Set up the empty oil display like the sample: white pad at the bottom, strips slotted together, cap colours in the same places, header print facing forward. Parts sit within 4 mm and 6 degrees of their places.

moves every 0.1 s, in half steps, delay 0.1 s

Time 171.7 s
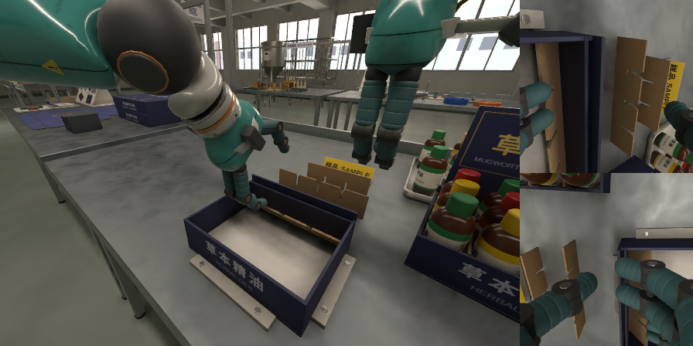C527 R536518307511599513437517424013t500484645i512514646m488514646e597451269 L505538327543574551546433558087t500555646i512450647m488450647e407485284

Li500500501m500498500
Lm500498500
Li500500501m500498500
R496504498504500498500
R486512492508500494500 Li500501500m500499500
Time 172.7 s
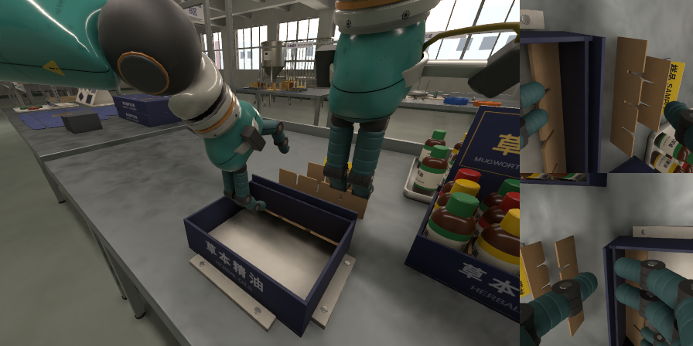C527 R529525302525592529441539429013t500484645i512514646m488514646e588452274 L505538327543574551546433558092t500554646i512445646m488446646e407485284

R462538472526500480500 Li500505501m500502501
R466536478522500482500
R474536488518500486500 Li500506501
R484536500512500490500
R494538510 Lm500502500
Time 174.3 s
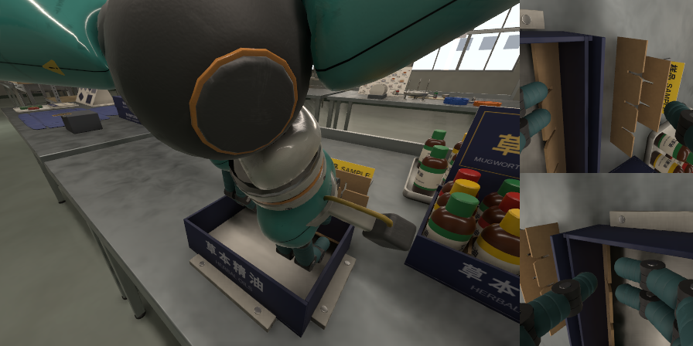C527 R520543301540578548450563440013t500484645i512514646m488514646e563464281 L505538327543574552546433558090t500554646i512447647m488448647e407485284

R510520512
R510520512 Lm500499500
R510522512 Li500504500
R510520512
R508512508
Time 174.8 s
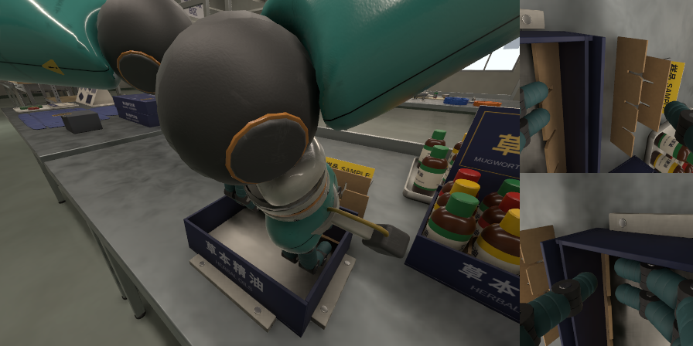C527 R522548303540578548451563440013t500484645i512514646m488514646e564467281 L505538327543574551546433558090t500555646i512448647m488447647e407485284

R504506504
Li500502501
Li500501501
Rt500502500i500497500m500497500
Rt500504500i500496500m500496500 Li500500502
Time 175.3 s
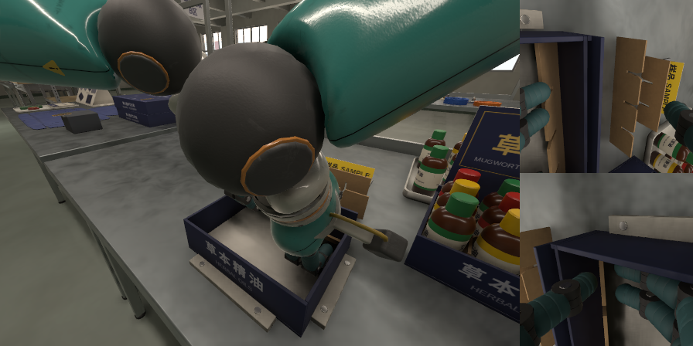C527 R523549304540578548450563440013t500484645i512514646m488514646e565468281 L505538327543574552546432557089t500555646i512449646m488447647e407485284

Ri500496500m500496500
R500500502t500504500i500496500m500496500 Li500500502
Rt500504500i500496500m500496500 Lm500501500
Rt500504500i500496500m500496500 Li500503501
Rt500504500i500501500m500501500
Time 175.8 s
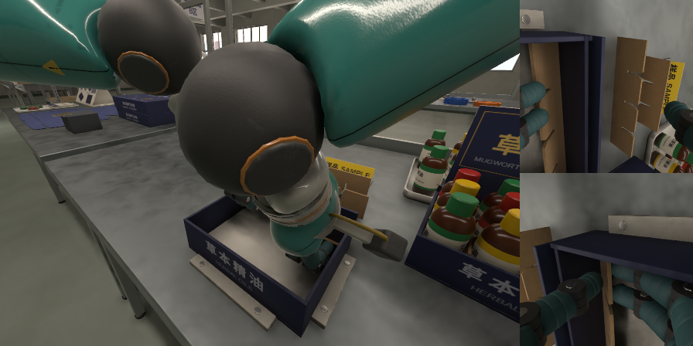C527 R523549304540578548450563440004t500489645i512510647m488510647e565468281 L505538327543574552546433558091t500554646i512445647m488446647e407485284

Rt500504501i500501500m500501500
Rt500505498i500494498m500494498 Li500504501
Rt500512493i500486494m500486494
Rt500518488i500481491m500481491 Li500505500
Ri500483492m500483492
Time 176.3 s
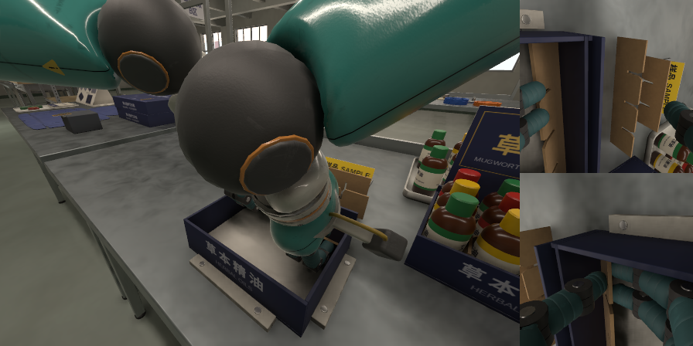C527 R523549304540578548450563440000t500493645i512509647m488509647e565468281 L505538327543574552546433558091t500554646i512446647m488447647e407485284

Rt500518490
hold
hold
L498498500
L494492496
L490486492i500502500
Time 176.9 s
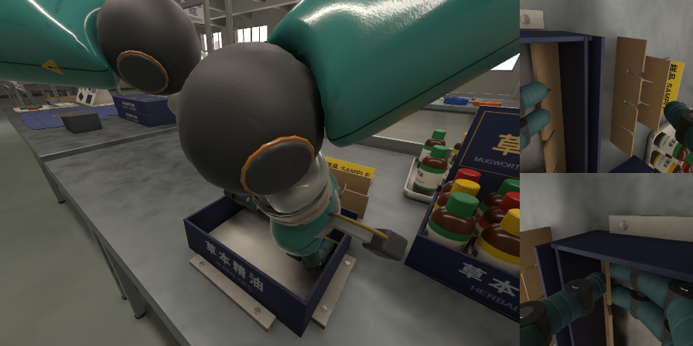C527 R523549304540578548450563440000t500493644i512508646m488508646e565468281 L505538327544574552546433557090t500554646i512448647m488447647e406485284

L484482488i500498500
L468472488
L454462490498500500500
L444458494494502502500
L442460498486504502500i500499500e452440478
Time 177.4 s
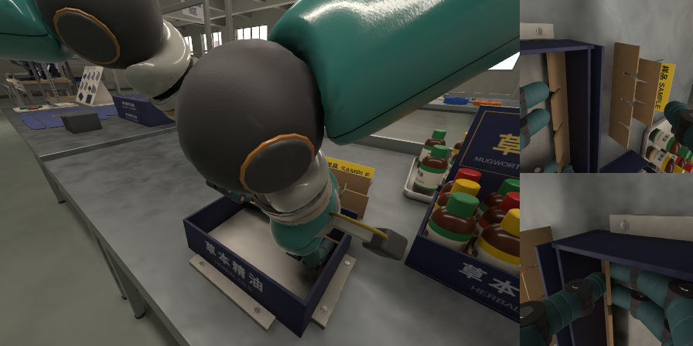C527 R523549304540578548450563440000t500493644i512508646m488508646e565468280 L498531324544573552546432557090t500555646i512448647m488447647e399480281

L448474506476506506500
R500500500 L458488514466508508500
R500494498494500504500 L466494518462508508500
R498490496488500510500 L466496518462508508500
R498488496484500514500e530480494 L466496518462508508500
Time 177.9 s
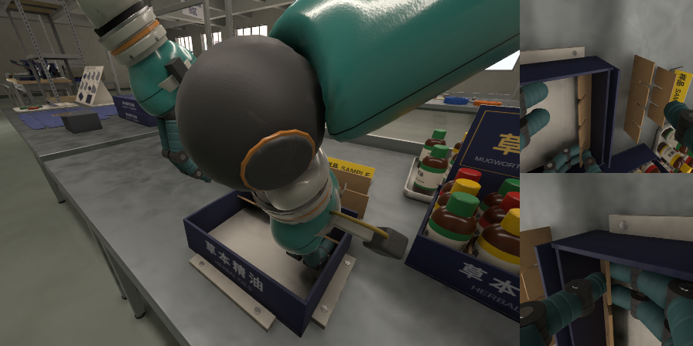C527 R523549304539579547450561439000t500493644i512508646m488508646e566467280 L485525326542585532552449568090t500554646i512447647m488447647e392467278

R498488496482500516500 L468496518460510508500
R498488498480500516500 L468496516460510508500
R500494498478500516500 L468500516462510508500
R500494500478500516500 L468496518464508508500
R500494500478500518500 L470496516468506508500
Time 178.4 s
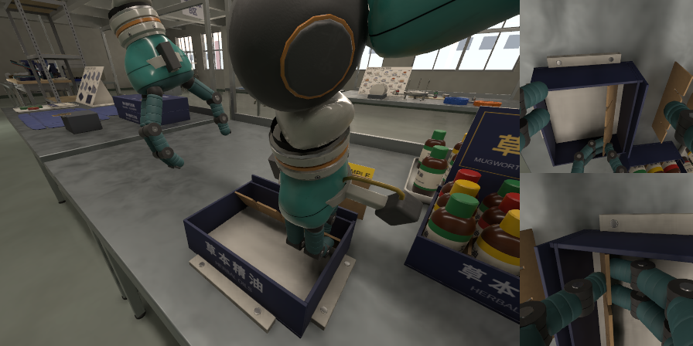C527 R522546303527591532442542430000t500493644i512508646m488508646e575464279 L476525331536593496561479576090t500554646i512447647m488447647e400467282

R500494498480500518500 L476498512474506506500
R500494498480500516500 L482500510480504504500
R500496500480500516500 L490500506490502502500
R500498502480500516500
R500498502480500516500
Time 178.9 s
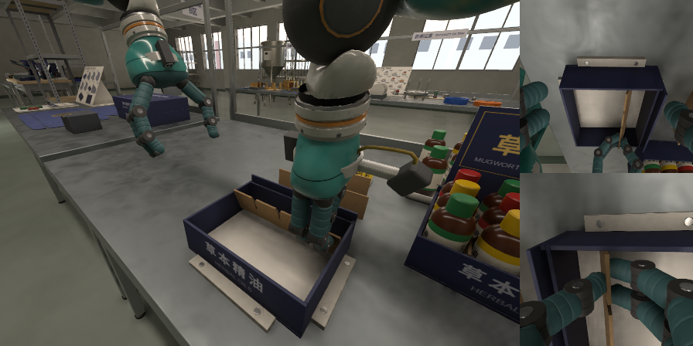C527 R522545302512598514437519424000t500493644i512508646m488508646e583465276 L470524333532591475565498576090t500554646i512447647m488447647e409468286

R500500500480500516500
R502500502482500516500
R502502502482500514500
R502502502484500512500
R502500502488500510500
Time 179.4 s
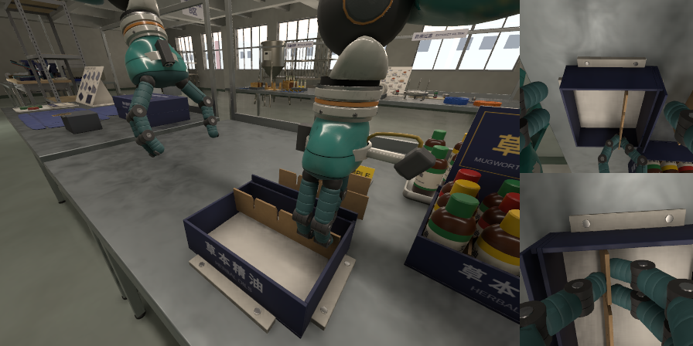C527 R521545302497600497436496423000t500493644i512508646m488508646e589468274 L470524333532592475565498576090t500554646i512447647m488447647e409468286

R502500502492500506500
R500500500
hold
hold
R500504500
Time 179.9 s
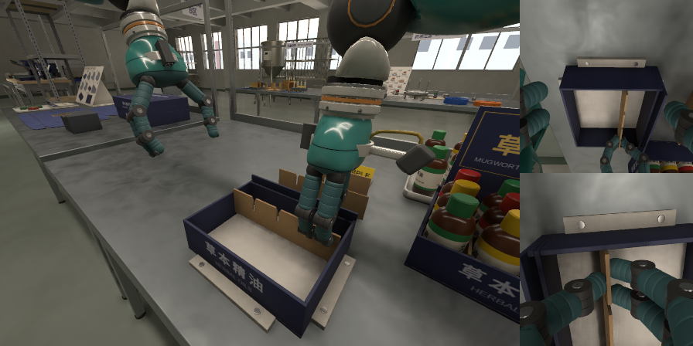C527 R522545302492599490437488423000t500493644i512508646m488508646e590470274 L470524333532592475565498576090t500554646i512447647m488447647e409468286

R500506498
R500506498
R500504498498498502500
hold
R500502500
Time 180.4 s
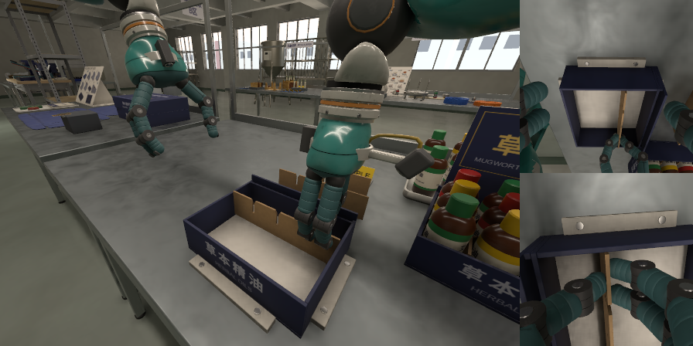C527 R521546302492599490437487423000t500493644i512508646m488508646e590471274 L470524333532592475565498576090t500554646i512447647m488447647e409468286

hold
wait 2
R500502500
hold
R500502500
R500502500
